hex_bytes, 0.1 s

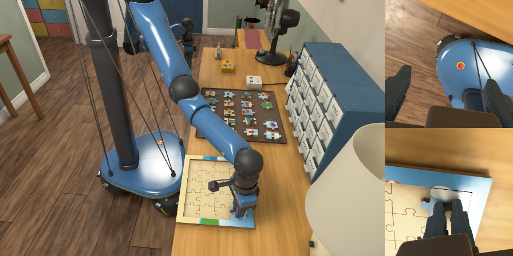R 148 721 454, 0 100 0, 23 0 -97, 11. L -23 697 1433, 0 100 0, 13 0 -99, 94. Base. Camera 750, 0 64 77, 100 0 0

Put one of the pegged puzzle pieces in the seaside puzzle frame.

800800800800800800B4A800800800800800800000800800800
